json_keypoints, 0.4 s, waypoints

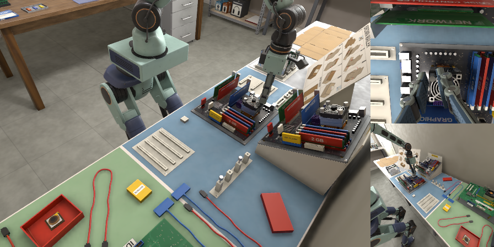R 505 135 95, 0 1 -100, 29 -96 -1, 18. Base. Camera 771 -612 630, -47 55 -69, 73 68 5
{"arm": {"points": [504.1, 133.9, 215.2, 499.0, 153.3, 95.4, 510.2, 116.9, 95.0]}, "base": [0.0, 0.0, 0.000]}

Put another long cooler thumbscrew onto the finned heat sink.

{"arm": {"points": [514.1, 104.3, 256.0, 501.2, 118.6, 136.0, 527.3, 90.8, 136.0]}, "base": [0.0, 0.2, 0.000]}
